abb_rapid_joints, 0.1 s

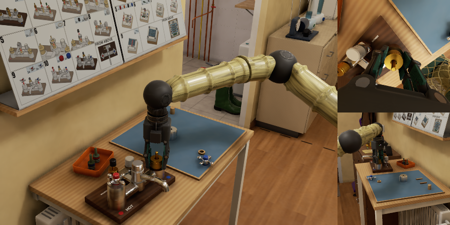R joints 116 36 70 87 111 87 -51, 827 -173 87, 0 0 -100, -99 -14 0, 38. Torso joints 461. Base. Camera 577 797 781, 19 -87 -46, -97 -23 3
MoveAbsJ [115.8,35.9,69.9,86.9,110.7,87.1,-51.5], vmax, fine, tool0;
g_MoveTo 38.0;
Set_torso [460.8];
Set_base [0.0,0.0,0.0];

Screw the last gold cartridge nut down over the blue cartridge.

MoveAbsJ [117.5,35.4,67.1,86.9,112.4,85.1,-26.6], vmax, fine, tool0;
g_MoveTo 28.4;
